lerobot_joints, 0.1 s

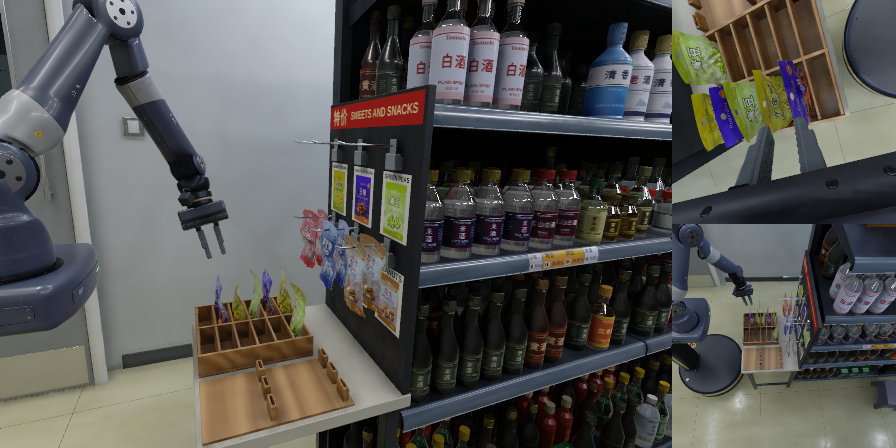R joints -36 41 106 -38 37 -21, 418 156 924, 24 -28 -93, -97 -1 -25, 24. Torso joints 583. Camera 370 -758 1203, 37 90 -22, 93 -37 3
{"j1.pos": -35.6, "j2.pos": 41.3, "j3.pos": 106.1, "j4.pos": -37.8, "j5.pos": 36.7, "j6.pos": -21.2, "grip.pos": 22, "t1.pos": 582.6}

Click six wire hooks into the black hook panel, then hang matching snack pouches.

{"j1.pos": -35.3, "j2.pos": 44.8, "j3.pos": 105.5, "j4.pos": -40.1, "j5.pos": 34.3, "j6.pos": -18.6, "grip.pos": 22, "t1.pos": 582.6}
